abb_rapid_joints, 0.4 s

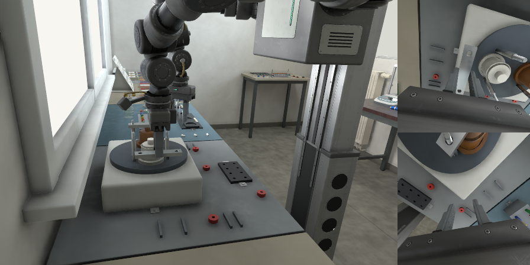R joints 90 17 -120 116 -62 -13 -52, 413 -144 168, 0 0 -100, 84 -55 0, 42. L joints 88 18 -115 94 -64 -4 -12, 507 149 164, 0 0 -100, 3 -100 0, 24. Torso joints 895. Base. Camera 554 829 454, -21 -92 -33, -98 21 4
T_ROB_R: MoveAbsJ [90.0,17.5,-120.1,115.5,-62.3,-12.8,-51.8], vmax, fine, tool0;
T_ROB_R: g_MoveTo 41.8;
T_ROB_L: MoveAbsJ [87.9,17.6,-115.4,94.3,-64.0,-3.9,-11.9], vmax, fine, tool0;
T_ROB_L: g_MoveTo 23.8;
Set_torso [894.6];
Set_base [0.0,0.0,0.0];

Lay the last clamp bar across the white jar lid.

T_ROB_R: MoveAbsJ [80.4,23.0,-126.2,118.6,-57.2,-26.3,-82.6], vmax, fine, tool0;
T_ROB_L: MoveAbsJ [92.0,9.5,-111.9,90.0,-68.3,1.9,-7.7], vmax, fine, tool0;
T_ROB_L: g_MoveTo 13.9;
Set_base [0.2,0.0,0.0];
